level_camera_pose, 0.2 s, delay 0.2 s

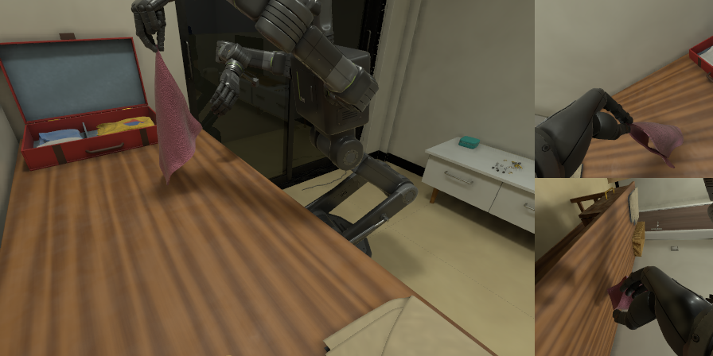R -170 299 967, -64 71 -31, 43 -2 -90, 36, tips 15 21 124, 21 73 125, 4 72 125, -12 73 122, -27 75 109. L -277 80 788, 0 100 0, 73 0 69, 0, tips 11 -37 126, 24 -48 125, 7 -54 127, -10 -43 56, -22 -42 51. Base. Camera 471, 0 51 86, 100 0 0
R457575492436571469543498410036t500500500i500500500m500500500r500500500l500500500 L431520447500600500573500569000t500500500i500500500m500500500r500500500l500500500 B500500500

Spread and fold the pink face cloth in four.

R458575483438562452560498420037r499501500l500500501 Lt506481494i498504498m499509495
